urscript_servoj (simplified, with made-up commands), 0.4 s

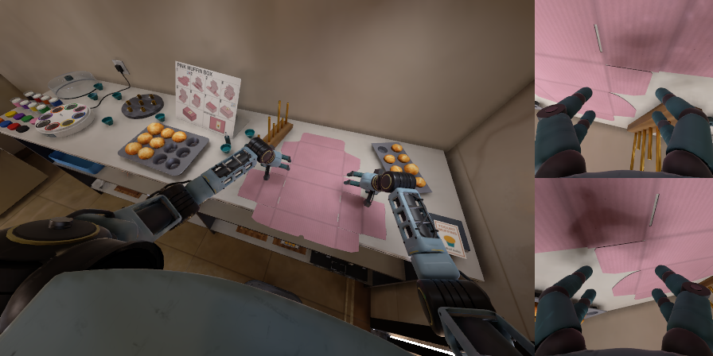R joints 29 19 -24 68 31 -57 -74, 635 -217 62, 51 18 -84, 1 98 21, 82, tips 19 -49 131, 19 49 131, -19 49 131, -19 -49 131. L joints 34 18 -40 70 29 -56 -58, 628 137 68, 51 -19 -84, 1 98 -21, 82, tips 19 49 131, 19 -49 131, -19 -49 131, -19 49 131. Torso joints 883. Base. Head 18 55. Camera 123 22 692, 54 18 -82, 31 -95 0
right: servoj([0.5107, 0.3343, -0.4247, 1.1868, 0.5382, -0.9933, -1.2828])
right: rq_move(69)
right: set_thumb([0.019, -0.049, 0.131])
right: set_index([0.019, 0.049, 0.131])
right: set_middle([-0.019, 0.049, 0.131])
right: set_ring([-0.019, -0.049, 0.131])
left: servoj([0.5905, 0.3214, -0.6922, 1.2300, 0.5022, -0.9811, -1.0111])
left: rq_move(67)
left: set_thumb([0.019, 0.049, 0.131])
left: set_index([0.019, -0.049, 0.131])
left: set_middle([-0.019, -0.049, 0.131])
left: set_ring([-0.019, 0.049, 0.131])
set_torso([0.883])
set_base([0.000, 0.000, 0.0000])
set_head([0.3150, 0.9593])

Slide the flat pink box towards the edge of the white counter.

right: servoj([0.5087, 0.3097, -0.4326, 1.0980, 0.5349, -0.9082, -1.3052])
right: rq_move(68)
left: servoj([0.6241, 0.2575, -0.7065, 1.0397, 0.5120, -0.8614, -1.0676])
left: rq_move(69)
set_base([0.000, 0.000, -0.0001])
